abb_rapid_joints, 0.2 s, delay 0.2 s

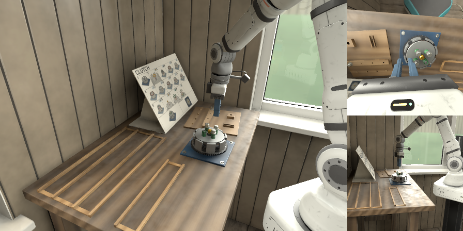R joints 84 20 112 0 48 132, 108 -471 137, 0 0 -100, 60 80 0, 17. Torso joints 504. Base. Camera 540 220 507, -31 -84 -44, -94 34 1
MoveAbsJ [84.2,19.6,112.0,0.1,48.1,132.4], vmax, fine, tool0;
g_MoveTo 17.1;
Set_torso [503.7];
Set_base [0.0,0.0,0.0];

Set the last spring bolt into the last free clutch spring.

MoveAbsJ [89.8,31.3,95.0,-0.1,53.4,83.0], vmax, fine, tool0;
g_MoveTo 22.2;
Set_base [-0.1,0.0,0.0];
